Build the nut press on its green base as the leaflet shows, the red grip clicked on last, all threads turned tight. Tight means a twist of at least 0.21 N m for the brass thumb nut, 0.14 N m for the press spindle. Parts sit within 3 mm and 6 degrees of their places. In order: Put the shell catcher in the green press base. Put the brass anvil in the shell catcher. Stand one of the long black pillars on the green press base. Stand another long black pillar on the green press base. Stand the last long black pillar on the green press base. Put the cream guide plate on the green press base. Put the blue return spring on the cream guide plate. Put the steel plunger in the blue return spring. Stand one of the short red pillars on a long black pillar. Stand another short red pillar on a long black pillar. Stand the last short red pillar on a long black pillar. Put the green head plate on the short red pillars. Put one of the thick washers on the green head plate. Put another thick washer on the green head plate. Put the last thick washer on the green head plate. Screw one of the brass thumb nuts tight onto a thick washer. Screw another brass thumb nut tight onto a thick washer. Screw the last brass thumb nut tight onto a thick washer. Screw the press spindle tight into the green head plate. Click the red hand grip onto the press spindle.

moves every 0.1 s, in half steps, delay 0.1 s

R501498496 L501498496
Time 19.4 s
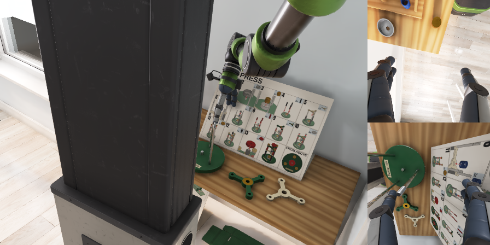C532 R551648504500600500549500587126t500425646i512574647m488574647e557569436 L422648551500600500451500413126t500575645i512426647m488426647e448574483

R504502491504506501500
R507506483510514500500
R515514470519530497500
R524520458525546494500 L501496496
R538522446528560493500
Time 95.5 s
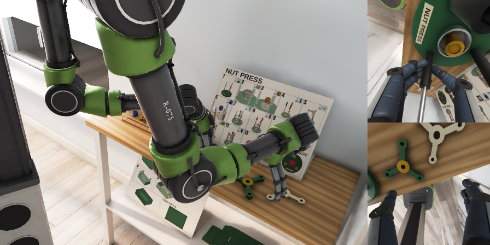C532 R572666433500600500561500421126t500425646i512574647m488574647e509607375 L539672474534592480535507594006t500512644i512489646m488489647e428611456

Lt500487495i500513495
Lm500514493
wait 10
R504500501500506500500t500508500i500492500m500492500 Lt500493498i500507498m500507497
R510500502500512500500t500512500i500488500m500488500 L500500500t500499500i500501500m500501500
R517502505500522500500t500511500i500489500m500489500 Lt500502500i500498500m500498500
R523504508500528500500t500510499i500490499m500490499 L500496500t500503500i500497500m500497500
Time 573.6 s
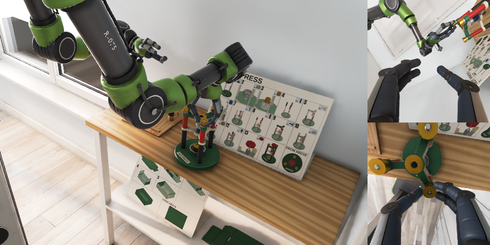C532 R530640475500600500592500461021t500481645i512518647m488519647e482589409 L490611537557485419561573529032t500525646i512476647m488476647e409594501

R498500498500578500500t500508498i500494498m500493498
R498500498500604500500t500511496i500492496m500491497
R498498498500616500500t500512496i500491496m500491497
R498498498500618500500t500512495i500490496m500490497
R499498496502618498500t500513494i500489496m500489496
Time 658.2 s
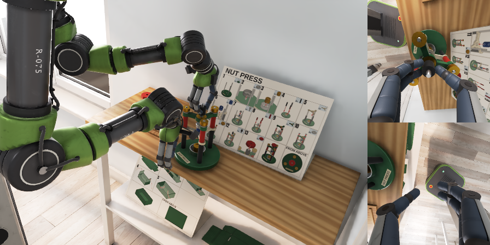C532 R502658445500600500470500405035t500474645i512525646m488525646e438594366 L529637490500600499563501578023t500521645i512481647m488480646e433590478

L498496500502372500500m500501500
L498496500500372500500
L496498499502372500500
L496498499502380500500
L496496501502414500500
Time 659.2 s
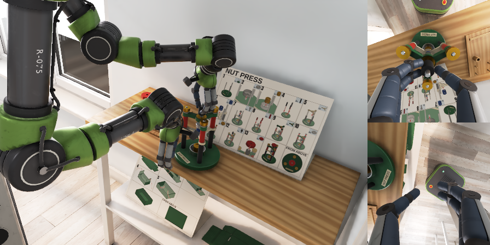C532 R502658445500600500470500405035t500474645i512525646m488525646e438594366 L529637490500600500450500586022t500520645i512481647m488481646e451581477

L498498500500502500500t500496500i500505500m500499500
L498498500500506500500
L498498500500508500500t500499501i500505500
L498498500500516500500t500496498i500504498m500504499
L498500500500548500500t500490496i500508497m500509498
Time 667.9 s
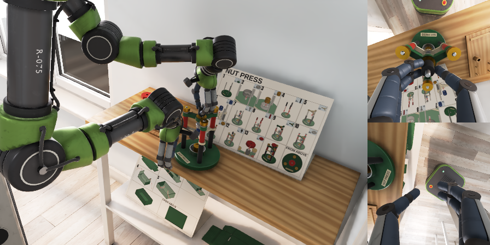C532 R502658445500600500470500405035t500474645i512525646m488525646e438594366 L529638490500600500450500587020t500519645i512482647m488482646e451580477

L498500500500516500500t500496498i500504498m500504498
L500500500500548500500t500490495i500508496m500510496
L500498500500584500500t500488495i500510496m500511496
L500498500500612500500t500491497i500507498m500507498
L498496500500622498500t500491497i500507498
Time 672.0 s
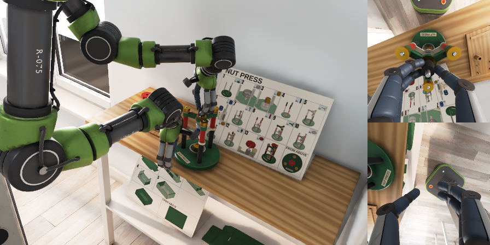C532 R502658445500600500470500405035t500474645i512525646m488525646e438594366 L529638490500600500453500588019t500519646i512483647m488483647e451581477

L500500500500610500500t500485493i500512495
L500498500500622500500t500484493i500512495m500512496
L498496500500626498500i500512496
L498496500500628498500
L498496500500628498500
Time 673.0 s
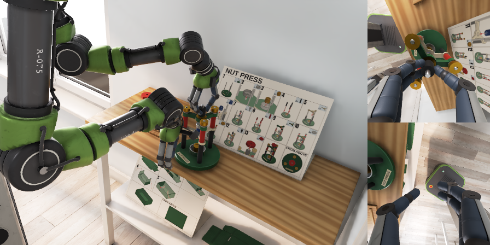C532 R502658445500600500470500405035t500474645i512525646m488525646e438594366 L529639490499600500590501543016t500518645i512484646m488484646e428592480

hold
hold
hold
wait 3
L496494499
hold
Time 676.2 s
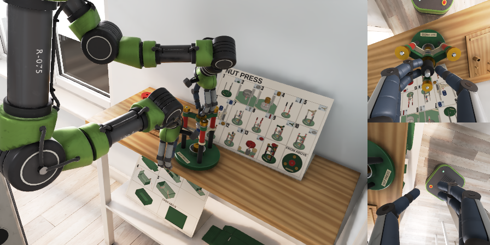C532 R502658445500600500470500405035t500474645i512525646m488525646e438594366 L529638490500600500450500586025t500522645i512480647m488480647e451581477

hold
hold
L496500499500502500500t500497500i500505500m500504500
L496500499500504500500t500496500m500505500
L498500500500508500500t500496500i500506500m500505500
L498498500500516498500t500501501i500501500m500502500
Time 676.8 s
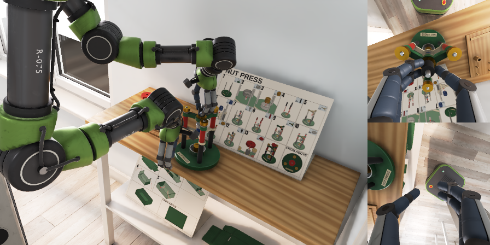C532 R502658445500600500470500405035t500474645i512525646m488525646e438594366 L529639490499600500451499587020t500519645i512483647m488483647e451581477

L498498500500548498500t500495498i500505498m500504498
L498500502498584500500t500488495i500510496m500508497
L498500502500610500500t500483493i500513495m500511496
L498498502500622500500
L498496502500626498500i500513495m500511496
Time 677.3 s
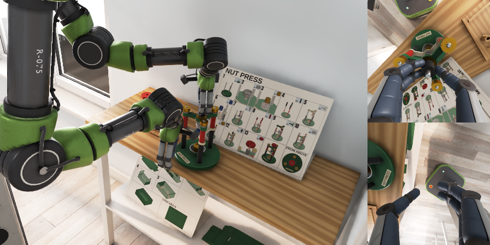C532 R502658445500600500470500405035t500474645i512525646m488525646e438594366 L529639490500600499496501600017t500518645i512484647m488484646e445584477

L498496500500628498500
L498496500500628498500
L498496500502628498500
L498496500500626498500
L498496500500620498500
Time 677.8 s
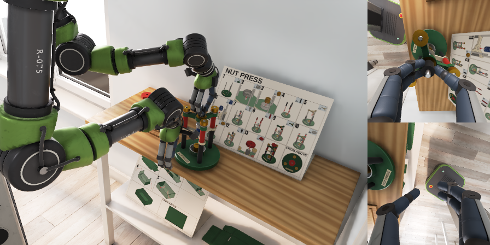C532 R502658445500600500470500405035t500474645i512525646m488525646e438594366 L529639490499600500576501565016t500518645i512484646m488485646e431591478

L498496500501586496500
L498496500501548496500
hold
hold
hold
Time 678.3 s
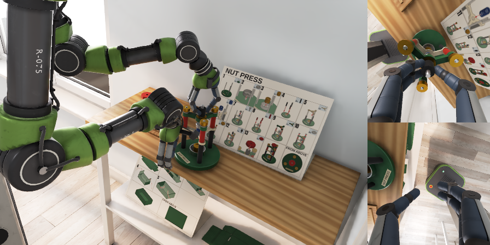C532 R502658445500600500470500405035t500474645i512525646m488525646e438594366 L529639490500600501597500523016t500518645i512484646m488485646e426593480

hold
hold
L498494500
L498492500
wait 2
L498494500500494500500t500489496i500510497m500508498
L498494500500484500500t500496499i500503499m500503499
L496494501500450500500t500501500i500499500m500499500
L496496501500414500500t500502500i500498500m500498500
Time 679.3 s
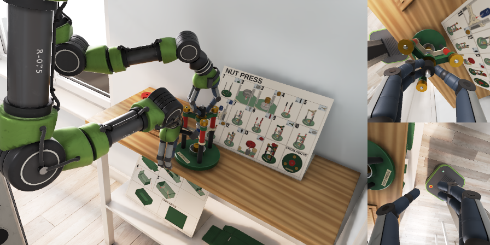C532 R502658445500600500470500405035t500474645i512525646m488525646e438594366 L529639490500600500597500526017t500518645i512484647m488484647e426593480

L496498501500388500500
L498500502500376500500
L498500502500374498500
L498498500502372498500
L498498500502372500500
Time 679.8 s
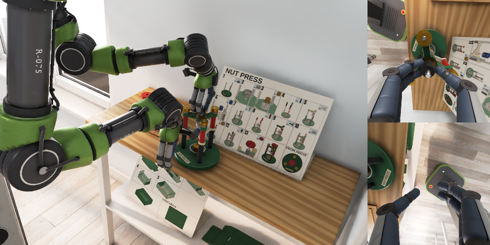C532 R502658445500600500470500405035t500474645i512525646m488525646e438594366 L529639490500600499555501583022t500521645i512482647m488482647e433590478

L498496500502372500500
L498498502502372500500
L496498501502380500500
L496496501502414500500
L496496501500452500500
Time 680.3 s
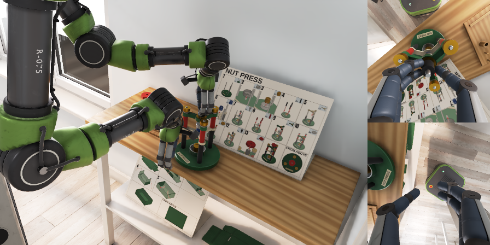C532 R502658445500600500470500405035t500474645i512525646m488525646e438594366 L529639490500600500469500595022t500521645i512482647m488482647e448583477

hold
Lt500499500
hold
Lm500500499
hold
Lm500501499
L498502500
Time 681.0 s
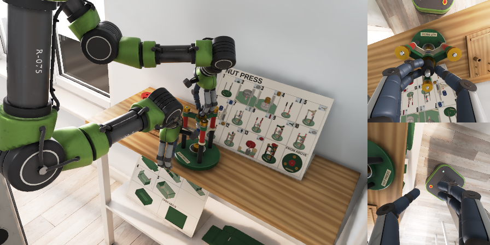C532 R502658445500600500470500405035t500474645i512525646m488525646e438594366 L529639490500600500449500586021t500520645i512481647m488481646e451581477

hold
hold
hold
L498500500500502500500t500497501i500505500m500503501
L498500502500504500500i500506500
L496498501500508500500t500501500i500501499m500499500
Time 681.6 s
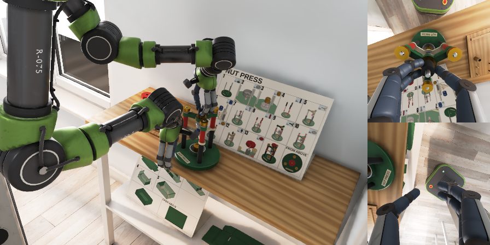C532 R502658445500600500470500405035t500474645i512525646m488525646e438594366 L529639490500600500450500587020t500519646i512483647m488482646e451581477

L496500501500516500500t500495498i500505498m500503499
L498500500500548500500t500489495i500509496m500508497
L498498500500584500500t500484493i500513495m500512495
L498498500500612500500m500511496
L500498500500624500500i500513495m500511496
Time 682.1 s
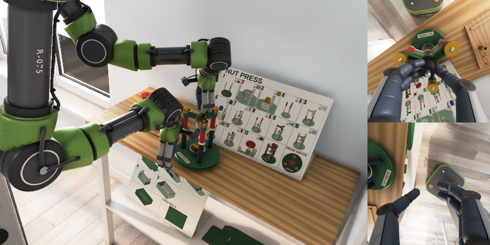C532 R502658445500600500470500405035t500474645i512525646m488525646e438594366 L529639490500600500479500598017t500518645i512484646m488484646e447583477

L498496500500626498500
L498496500500626498500
L498496500500626498500i500512496
L498496500500628498500
L498496498500628498500
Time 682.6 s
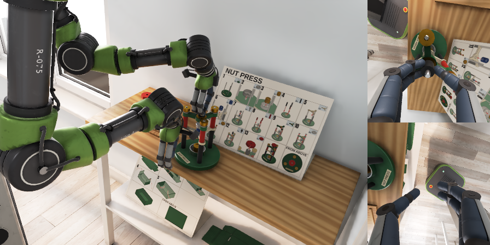C532 R502658445500600500470500405035t500474645i512525646m488525646e438594366 L529639490499600499563501578016t500518644i512484646m488484646e434590478

L498496498501622496500
L498496500501586496500
L498496500501548496500
hold
hold
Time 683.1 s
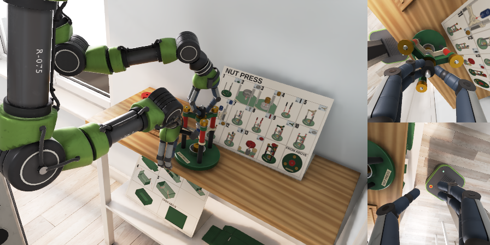C532 R502658445500600500470500405035t500474645i512525646m488525646e438594366 L529639490500600501597500524016t500518645i512484646m488484646e426593480

L498494500498500500500
hold
hold
L498496500500494500500t500492497i500506498m500505498
L498498500500484500500t500501500i500501500m500501500
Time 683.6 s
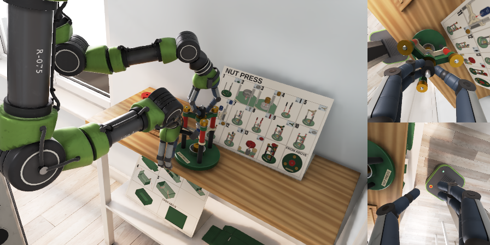C532 R502658445500600500470500405035t500474645i512525646m488525646e438594366 L529639490500600500597500523017t500518645i512484646m488484646e426593480

L496498499500450500500t500502500i500499500m500499500
L496498501500414500500t500502500i500498500m500498500
L498498502500388500500
L498500502500376500500
L498500500502374498500
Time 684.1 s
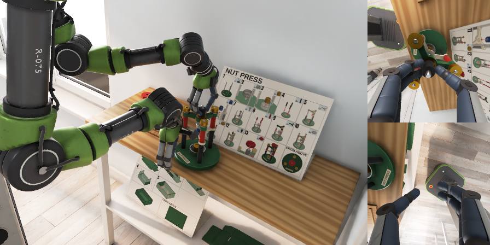C532 R502658445500600500470500405035t500474645i512525646m488525646e438594366 L529639490499600499570501572022t500521645i512482647m488481646e431591478

L498498500502372498500
L498496500502372498500
L498496500502372500500t500499500
L498498502500372500500
L496498501500380500500i500499500
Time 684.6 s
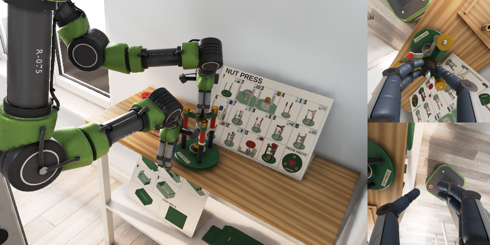C532 R502658445500600500470500405035t500474645i512525646m488525646e438594366 L529639490500600500486500599022t500520645i512482647m488481646e445585476

L496498501502414500500t500499500
L496496501502452502500
hold
hold
hold
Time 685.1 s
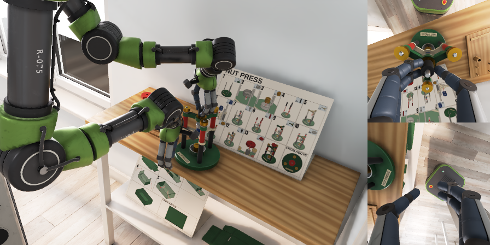C532 R502658445500600500470500405035t500474645i512525646m488525646e438594366 L529639490500600500449499586022t500520645i512481647m488481646e451581477

L498500500
hold
Lm500501500
L498498500500502498500t500497501i500506500m500504501
L496498499500504498500
L498498500500506500500t500501500i500502499m500505500
L496500499500508500500t500497499i500503499m500502499
L498500502500530500500t500490496i500508497m500506497
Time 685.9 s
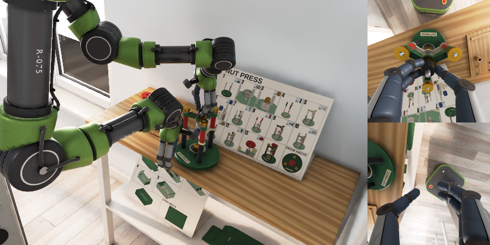C532 R502658445500600500470500405035t500474645i512525646m488525646e438594366 L529639490500600500451500587019t500519646i512483648m488483647e451581477

L498500502500566500500t500485494i500511496m500509496
L498498502498600500500t500489496i500509497m500508497
L498498500500618500500t500489496i500510496
L498498500500626500500t500488496m500508497
L498498500502628498500t500487495i500512496m500510497
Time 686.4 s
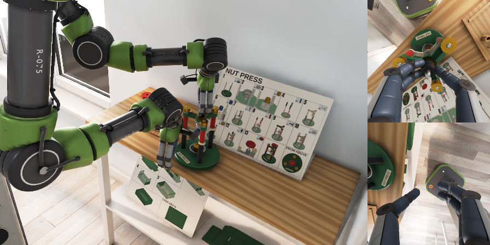C532 R502658445500600500470500405035t500474645i512525646m488525646e438594366 L529639490500600499496501600017t500518645i512484647m488484646e443585477

L498498500500628498500t500485494m500511496
L498498500500626498500i500513495
L498496500500626498500
L498496498500628498500
L498496500500606498500
